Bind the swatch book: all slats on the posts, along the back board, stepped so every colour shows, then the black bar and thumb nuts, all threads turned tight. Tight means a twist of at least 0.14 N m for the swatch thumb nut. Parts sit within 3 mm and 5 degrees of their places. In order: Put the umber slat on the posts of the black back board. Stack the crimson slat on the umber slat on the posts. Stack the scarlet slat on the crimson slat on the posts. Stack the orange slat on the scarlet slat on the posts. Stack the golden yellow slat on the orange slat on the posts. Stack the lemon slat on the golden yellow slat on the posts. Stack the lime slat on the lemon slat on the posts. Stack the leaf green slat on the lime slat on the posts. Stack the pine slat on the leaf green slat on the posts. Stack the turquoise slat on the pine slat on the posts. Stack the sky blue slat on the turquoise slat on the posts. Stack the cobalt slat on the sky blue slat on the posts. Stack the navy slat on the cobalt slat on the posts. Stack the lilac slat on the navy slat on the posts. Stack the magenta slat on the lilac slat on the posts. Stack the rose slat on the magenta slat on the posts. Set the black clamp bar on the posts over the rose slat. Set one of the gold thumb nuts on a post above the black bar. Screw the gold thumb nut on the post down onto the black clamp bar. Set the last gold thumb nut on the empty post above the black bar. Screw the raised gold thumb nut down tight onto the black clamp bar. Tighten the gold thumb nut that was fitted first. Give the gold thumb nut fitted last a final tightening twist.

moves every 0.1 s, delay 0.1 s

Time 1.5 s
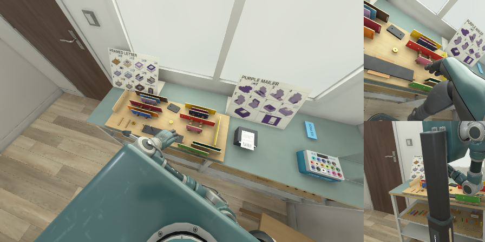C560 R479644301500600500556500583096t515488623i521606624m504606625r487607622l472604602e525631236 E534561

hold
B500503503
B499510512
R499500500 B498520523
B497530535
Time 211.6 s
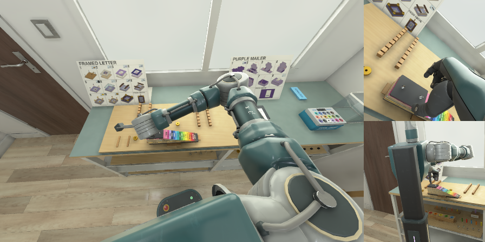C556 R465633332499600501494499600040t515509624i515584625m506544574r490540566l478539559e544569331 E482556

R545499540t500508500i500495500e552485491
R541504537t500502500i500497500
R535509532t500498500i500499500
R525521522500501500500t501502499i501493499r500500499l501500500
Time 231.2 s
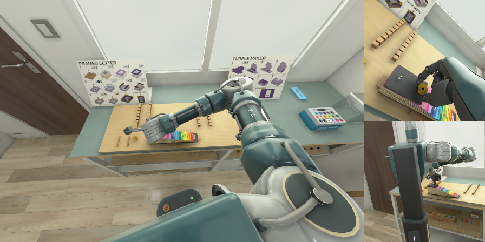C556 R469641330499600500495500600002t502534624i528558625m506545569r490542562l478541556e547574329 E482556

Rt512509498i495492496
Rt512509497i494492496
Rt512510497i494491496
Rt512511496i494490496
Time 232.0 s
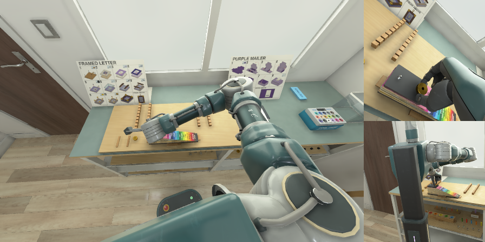C556 R469641330499600500495500600011t514528624i516563625m506545569r490542562l478541556e547574329 E482556

Ri500505500
Rt495498500i505502500
Rt489502500i510498500
Rt486506500i513494500
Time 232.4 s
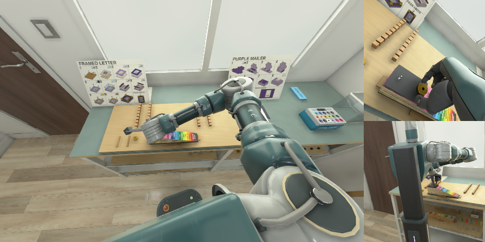C556 R469641330499600500495500600017t513525624i517568625m506545569r490542562l478541556e547574329 E482556

Rt489508500i511493500
Rt497509500i504492499
Rt505511500i497490498
Rt510512499i493488497
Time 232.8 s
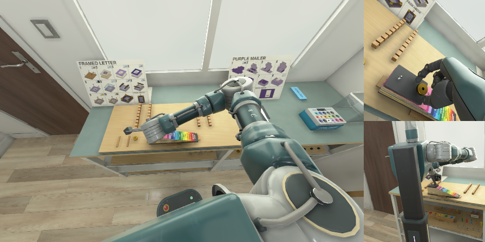C556 R469641330499600500495500600005t499532624i531560625m506545569r490542562l478541556e547574329 E482556

Rt511508499
Ri495492497
Rt511508498i495492496
Rt511508498i494492496
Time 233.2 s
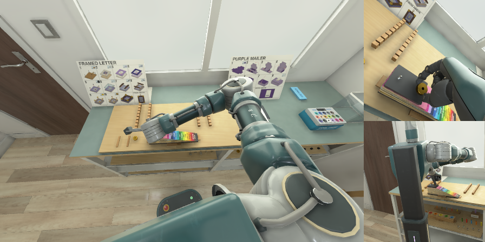C556 R469641330499600500495500600002t502534624i528558625m506545569r490542562l478541556e547574329 E482556

Rt512509497i494492496
Rt513510497i494491496
Ri494491496
Rt512512496i495490496
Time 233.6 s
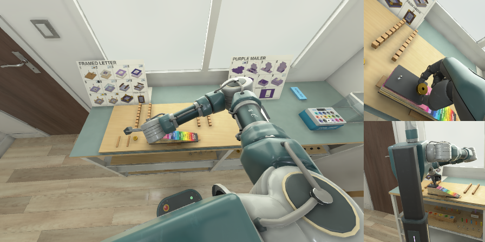C556 R469641330499600500495500600008t506530624i523561625m506545569r490542562l478541556e547574329 E482556

hold
Rt503500499i497501500
Rt501497500i499504500
Rt500496500i499505500
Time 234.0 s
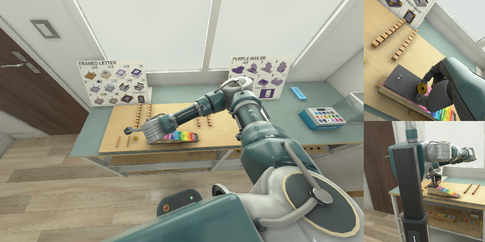C556 R469641330499600500495500600012t514528624i516564625m506545569r490542562l478541556e547574329 E482556

Rt498498500i503503500
Rt492500500i508500500
Rt487505500i513496500
Rt486507500i512493500
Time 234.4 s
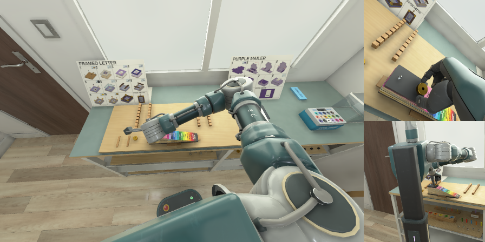C556 R469641330499600500495500600017t511525624i519568625m506545569r490542562l478541556e547574329 E482556

Rt493508500i507492500
Rt502510499i499491498
Rt509512499i494488497
Rt510512498i493489496
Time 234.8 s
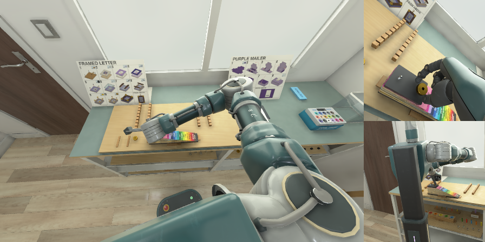C556 R469641330499600500495500600003t500534624i530559625m506545569r490542562l478541556e547574329 E482556

Rt511507499i495492497
Ri495492497
Rt511508499i495492497
Rt512509498i494492497
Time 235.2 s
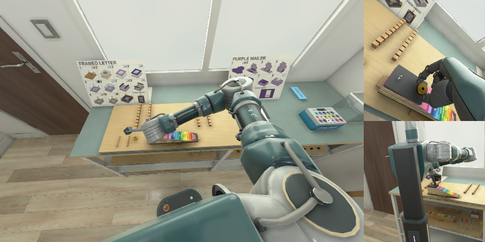C556 R469641330499600500495500600003t502533624i527558625m506545569r490542562l478541556e547574329 E482556

Rt513509497i494492496
Rt513510496i494491496
Rt512512496i495490496
Rt510513496i496489496
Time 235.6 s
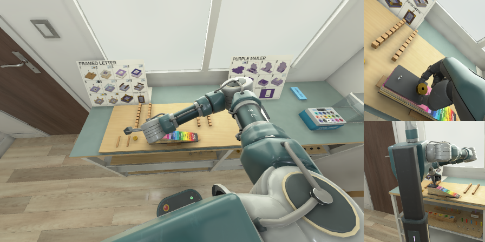C556 R469641330499600500495500600009t508529624i521562625m506545569r490542562l478541556e547574329 E482556

hold
Rt501499499i498503500
Rt500496499i499505500
Rt499496500i501505500
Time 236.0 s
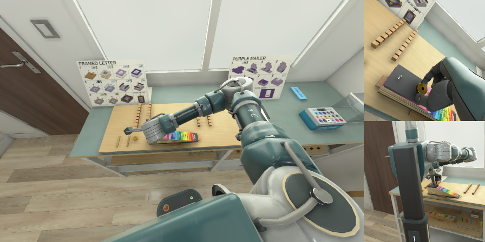C556 R469641330499600500495500600012t514528624i515564625m506545569r490542562l478541556e547574329 E482556

Rt494499500i506502500
Rt488503500i511498500
Rt486507500i514493500
Rt490508500i509492500
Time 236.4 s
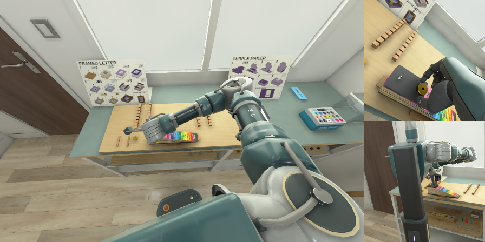C556 R469641330499600500495500600016t508525624i522568625m506545569r490542562l478541556e547574329 E482556

Rt498509500i502492499
Rt506511499i495490497
Rt510512499i493488497
Rt511508500i495491498
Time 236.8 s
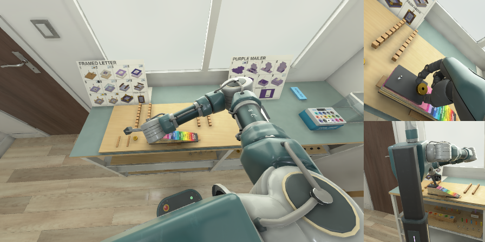C556 R469641330499600500495500600002t500535624i529558624m506545569r490542562l478541556e547574329 E482556

Rt511507499i496492497
Rt511508498i495492496
Rt512508498
Rt512509497i494492496
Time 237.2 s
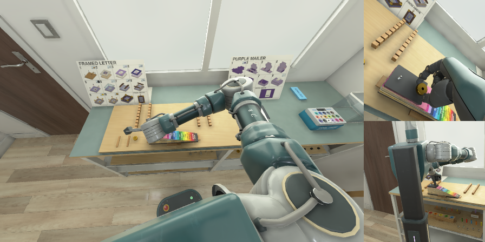C556 R469641330499600500495500600004t503533624i526559625m506545569r490542562l478541556e547574329 E482556

Rt512510497i494491496
Rt512511496i494490496
Rt512512496i496489496
hold
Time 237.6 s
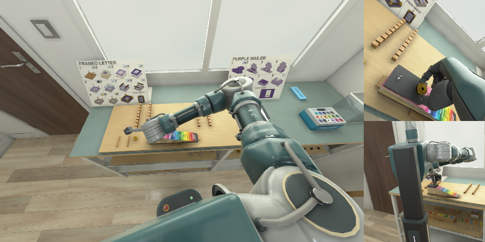C556 R469641330499600500495500600010t509529624i519563625m506545569r490542562l478541556e547574329 E482556

Rt504500500i498501500
Rt501497500i499504500
Rt500496500i500505500
Rt497498500i504503500
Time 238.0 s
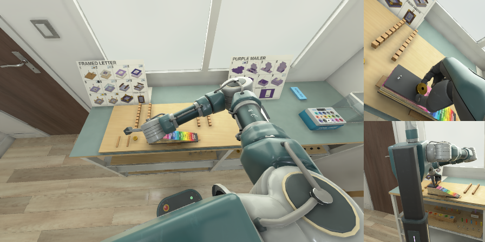C556 R469641330499600500494500600013t514527624i515565625m506545569r490542562l478541556e547574329 E482556

R500500499t490501500i509500500
Rt486505500i513495500
Rt487508500i511493500
Rt495508499i505492499
